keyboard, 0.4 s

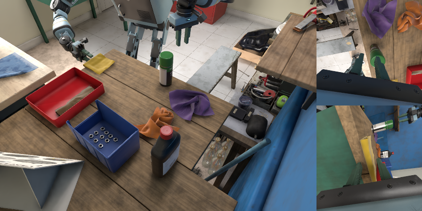R -395 741 1009, 80 12 -59, 10 -99 -8, 40. L 97 496 794, 0 100 -1, -88 -1 -48, 30. Base. Camera 750, -1 75 66, 100 1 0

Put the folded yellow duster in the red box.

R> d1 r1 s1 x15
